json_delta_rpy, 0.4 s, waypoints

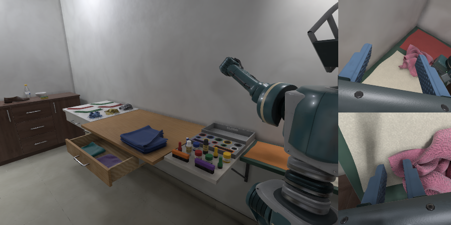R 411 25 849, 12 6 -99, 90 42 13, 26. L 419 289 1120, 76 -54 -36, -58 -81 0, 66. Base. Camera -654 -267 1403, 38 88 -29, 92 -40 -1

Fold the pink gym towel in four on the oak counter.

{"right": {"position": {"x": 4.5, "y": 2.6, "z": -5.4}, "rotation": {"roll": -0.7, "pitch": 1.2, "yaw": -0.1}}, "left": {"position": {"x": 0.0, "y": -0.1, "z": 0.0}}}
